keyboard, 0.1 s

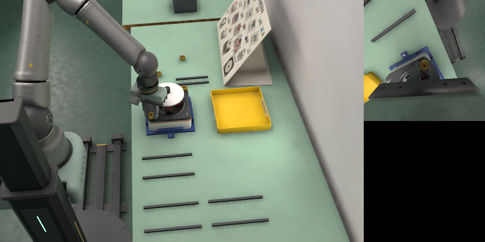R -134 1029 979, 0 100 0, -95 0 33, 22. Base. Camera 1912, -2 74 68, 100 3 0

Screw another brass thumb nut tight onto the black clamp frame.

> z15
